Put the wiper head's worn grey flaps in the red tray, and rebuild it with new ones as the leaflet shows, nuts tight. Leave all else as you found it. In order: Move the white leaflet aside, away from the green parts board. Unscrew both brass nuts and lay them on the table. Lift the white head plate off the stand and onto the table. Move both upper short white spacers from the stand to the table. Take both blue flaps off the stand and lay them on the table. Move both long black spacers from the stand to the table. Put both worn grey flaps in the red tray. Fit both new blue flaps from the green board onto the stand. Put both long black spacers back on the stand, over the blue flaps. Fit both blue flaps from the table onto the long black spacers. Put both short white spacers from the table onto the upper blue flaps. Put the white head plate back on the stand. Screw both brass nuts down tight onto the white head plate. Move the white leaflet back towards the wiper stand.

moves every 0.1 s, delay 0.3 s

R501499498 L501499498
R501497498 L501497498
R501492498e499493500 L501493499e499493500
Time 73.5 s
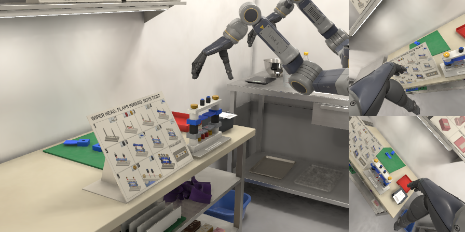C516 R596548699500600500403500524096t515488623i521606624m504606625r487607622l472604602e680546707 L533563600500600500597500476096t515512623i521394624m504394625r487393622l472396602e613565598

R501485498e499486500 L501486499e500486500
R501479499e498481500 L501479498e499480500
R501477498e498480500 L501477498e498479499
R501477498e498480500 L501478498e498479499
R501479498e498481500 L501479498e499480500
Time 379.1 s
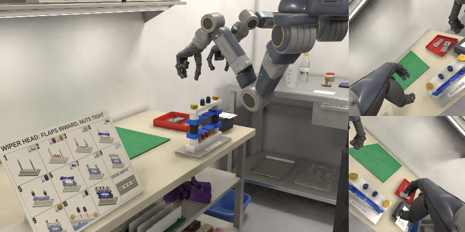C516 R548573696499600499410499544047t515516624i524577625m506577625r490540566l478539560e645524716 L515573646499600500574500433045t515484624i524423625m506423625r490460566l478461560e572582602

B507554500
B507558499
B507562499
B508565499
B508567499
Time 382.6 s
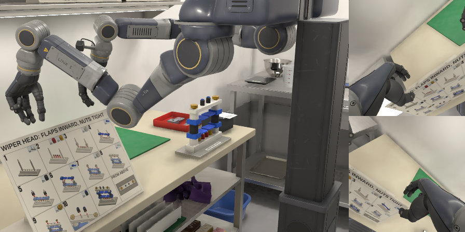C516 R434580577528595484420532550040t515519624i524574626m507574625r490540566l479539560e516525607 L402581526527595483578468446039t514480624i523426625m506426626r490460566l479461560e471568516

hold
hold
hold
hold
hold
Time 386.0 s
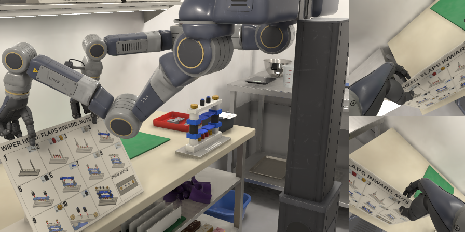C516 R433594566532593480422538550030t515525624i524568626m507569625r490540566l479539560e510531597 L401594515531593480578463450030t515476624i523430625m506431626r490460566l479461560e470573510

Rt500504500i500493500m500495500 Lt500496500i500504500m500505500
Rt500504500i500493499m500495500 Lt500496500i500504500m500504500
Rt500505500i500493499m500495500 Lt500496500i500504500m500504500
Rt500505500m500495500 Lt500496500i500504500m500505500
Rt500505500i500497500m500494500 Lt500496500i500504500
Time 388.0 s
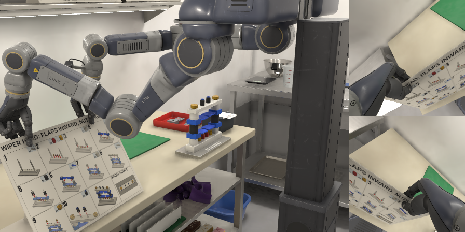C516 R433593566531593481421536550000t515538624i524551625m506552624r490540559l479539554e510531598 L401593515530593480578464450000t515462624i523448624m506449625r490460562l479460556e471574509

R524490486505500508500r499501499l500501499 L524490485506500509500r500499497l500499498
R521490488505500507500e504491506 L521490487505500508500
R518488490505500507500e503488504 L517488489504500506500
R514485495503500505500e502489502 L513484494503500504500r500499499l500499499
R509482501 L509482501
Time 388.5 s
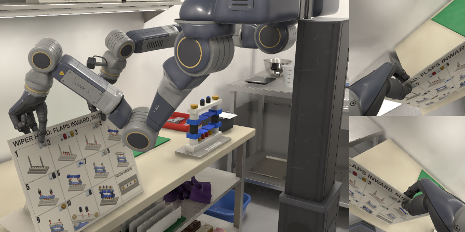C516 R445588558514599490417517553000t515538624i524551625m506552624r490541557l479540552e515527606 L413588508514599491583483447000t515462624i523448624m506449625r490460558l479460553e481583508

R510483511 L509483511
R515488521 L514487521r499499499
R520494528e521496522 L520493528
R523497532e527496526 L523497531
R524499533e529498525 L523498532
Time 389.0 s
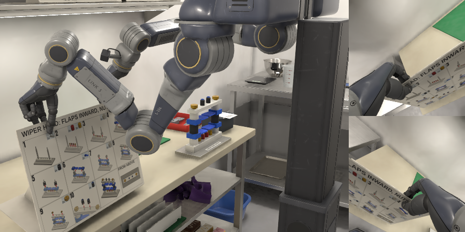C516 R451580558507600495416508554000t515538624i524551625m506552624r490542556l478541551e518521609 L419580507507600495584491446000t515462624i523448624m506449625r490458557l478458551e482583509

R523499532e530499523 L522499532
R522499532e532501522 L522500531
R522499532e534499520 L522499531
R522500532 L522499532
R522499532 L522499532
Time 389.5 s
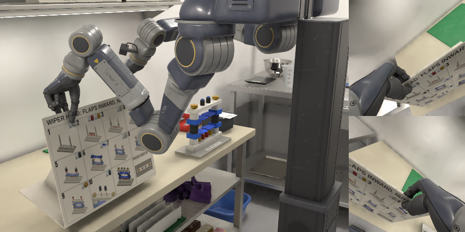C516 R462579575507600495416509554000t515538624i524551625m506552624r490542556l478541551e533520622 L430578524507600495584491446000t515462624i523448624m506449625r490458556l478458551e492585513

R522499531 L522499532
R523499531e537500512 L522499531e516498506
R522499531e538498509 L522499531e516497507
R522499531e538499507 L522499531
R522499531e538503505 L522500530
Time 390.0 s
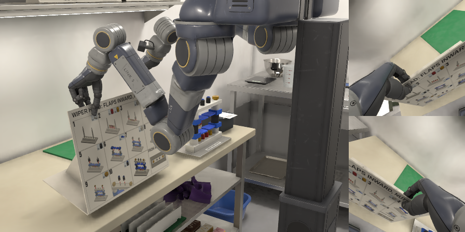C516 R474579593507600495416509554000t515538624i524551625m506552624r490542556l478541551e553520632 L442578542507600495584491446000t515462624i523448624m506449625r490458556l478458551e500587516

R521498531e538502503 L521499530
R521499530e534502500 L521499530
R521501530e535503499 L521500530t500488496m500509495l500500499
R518505525e528505498 L517505525
R512511516e516506498 L512512516
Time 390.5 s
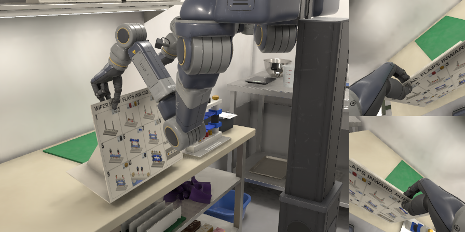C516 R486579611507600495416509554000t515538624i524551625m506552624r490542556l478541551e575520636 L454579560508600495584491446000t515462624i523448624m506449625r490458556l478458551e508586519

R504515509500500499500 L505516508500500499500
R497515505499500498500 L497515504499500498500
R491513505498500496500 L490513505498500496500
R485509508497500494500 L485509508497500494500
R483507510496500493500 L482507509496500493500
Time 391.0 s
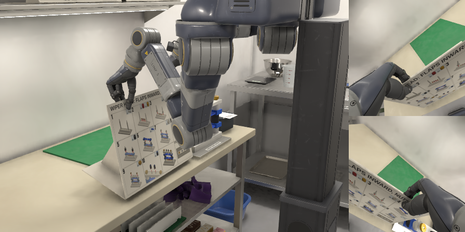C516 R493583623508600494416509554000t515538624i524551625m506552624r490542556l478541551e587523635 L462583572508600494584490446000t515462624i523448624m507449625r490458556l478458551e512586520

R483508510496500493500 L482508510496500493500
R484509509496500492500 L483509510495500493500
R484510509495500492500e470502499 L484510509495500493500
R484510509495500492500 L484510508496500493500
R484510509496500493500 L483510509496500493500
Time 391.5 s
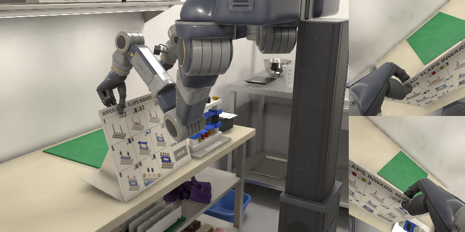C516 R486588628518598488418522552000t515538624i524551625m506552624r490542556l478541551e576526636 L454588577519598488582478447000t515462624i523448624m507449625r490458556l478458551e507581525

R488506506497500495500 L487507506497500494500
R494502502 L494502502
Li500503500r500499500
L501499498500500501500
hold
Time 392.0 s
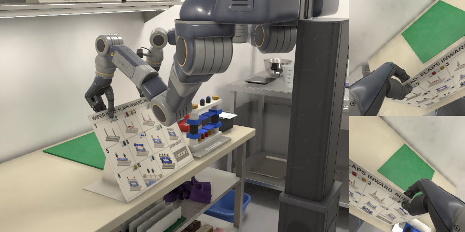C516 R477594634531593480422537550000t515538624i524551625m506552624r490542556l478541551e561528635 L445594583532593479578462450000t515462624i523448624m507449625r490458556l478458551e498572531

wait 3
L500500497
L499500497
hold
Rt500512496i498491497r500501499l500501500
hold
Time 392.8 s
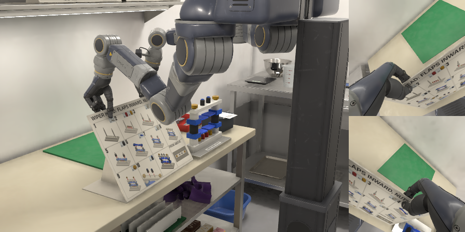C516 R477594634531593480422537550000t515538624i524551625m506552624r490542556l478541551e560528635 L445594583531593479578462450000t515462624i524448625m507449625r490457556l478458550e498571531

Rt500509497i498493497m500497499r500501500 L500500497t500490497i499502499m499506497
Rt500503499i499498499m500499500r500499500 Lt500497499i500501500m500502499
Rt500499500i499501500m500501500l500499500 Lt500501500i500499500m500499500
Rt500498500i500503500m500502500 Lt500502500i500498500m500498500
Rt500497500i500504500m500504500 Lt500503500i500496500m500497500
Rt500496500i500505500m500505500 Lt500504500i500495500m500496500
Rt500489500i500515500m500513501r500499504l501499504 Lt499512500i500487500m500485500r500502503l501501504
Rt500482500i500519500m500520501r500499503l501499503 Lt499519500i500480500m500478500r500501503l500501503
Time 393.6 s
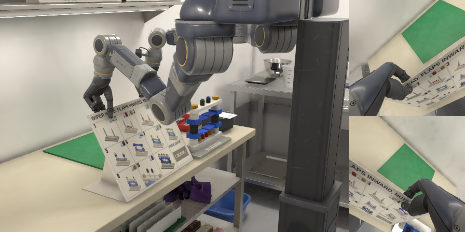C516 R477594634531593480422537550002t515536624i524552626m506553624r490542556l478541551e560528635 L445594583532593479578462450002t516464624i524447625m507448625r490457556l478458550e498571531

Rt500485500i500519500m500518501r500499507l500500505 Lt500515500i500482500m499481500r500502507l501502506
Rl501499504 Lt500508500r500501503l500501503
Rr500500503l500500503 Lr500500502
Rr500500502 Lr500500502l500500502
Rr500500502l500500502 Li500499500
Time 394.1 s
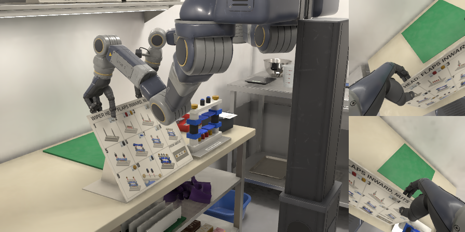C516 R477594634531593480422537550038t515520625i524572626m507573625r490540560l478540554e561528635 L445594582532593479578462450039t515481625i524428625m507427625r490458560l478460554e498571531

Rl501499502
R500497498r500500502l501500501 L499498499r500500502l501500502
R495488501l501500501 L494489501
R489479503 L489478504
R487475504 L487474505r500501501
